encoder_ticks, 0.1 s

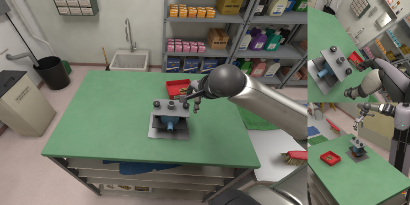R joints 139 95 63 136 -109 -89 58, 395 -287 236, 1 0 -100, 95 -31 1, 60, tips 12 3 105, 20 75 105, 5 76 105, -8 34 55. Torso joints 828. Base. Head -22 48. Camera 123 -32 620, 62 -25 -74, -38 -93 0
3631,3125,2770,3595,811,1039,2705,60,12,3,105,20,75,105,5,76,105,-8,34,55,828,0,0,2048,1797,2594

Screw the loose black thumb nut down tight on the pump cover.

3641,3149,2783,3637,823,1007,2716,59,12,3,105,20,76,106,5,76,105,-8,34,54,828,0,0,2048,1797,2594
